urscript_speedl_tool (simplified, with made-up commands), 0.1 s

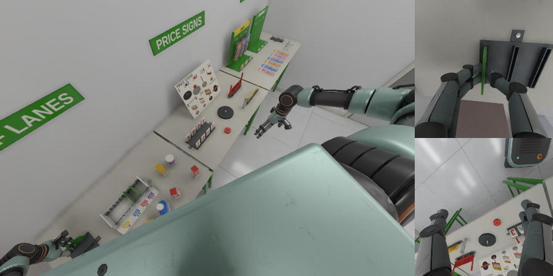R 333 620 421, 0 100 0, -91 0 -42, 126, tips 0 -75 146, 12 74 147, -12 74 147. L -670 853 -105, -6 100 4, 82 7 -57, 1, tips 0 9 146, 12 -9 147, -12 -9 147. Base. Camera 911, 0 86 51, 100 0 0

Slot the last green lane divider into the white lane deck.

right: speedl(in_tool([0.000, 0.000, 0.000, 0.00, 0.00, 0.00]), a=5)
right: rq_move(0)
right: set_thumb([0.000, 0.000, 0.000])
right: set_index([0.000, 0.000, 0.000])
right: set_middle([0.000, 0.000, 0.000])
left: speedl(in_tool([-0.001, -0.004, -0.048, 0.00, 0.00, 0.00]), a=5)
left: rq_move(254)
left: set_thumb([0.000, -0.094, -0.051])
left: set_index([0.000, 0.063, -0.037])
left: set_middle([0.000, 0.049, -0.036])
set_base([0.000, 0.000, 0.00])
